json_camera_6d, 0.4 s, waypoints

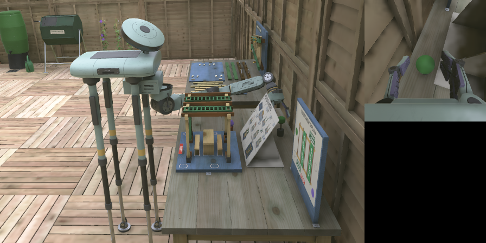R 580 -34 2147, 21 91 -35, -97 14 -22, 72. Base. Camera 962, -4 -92 -39
{"arm": {"position": [0.580, -0.034, 2.147], "rotation": [0.148, -0.388, -0.910, -0.967, 0.137, -0.216], "gripper": 0.072}, "base": [0.000, 0.000, 0.000]}

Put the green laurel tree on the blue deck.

{"arm": {"position": [0.580, -0.011, 2.157], "rotation": [0.149, -0.387, -0.910, -0.967, 0.136, -0.217], "gripper": 0.043}, "base": [0.000, 0.000, 0.000]}
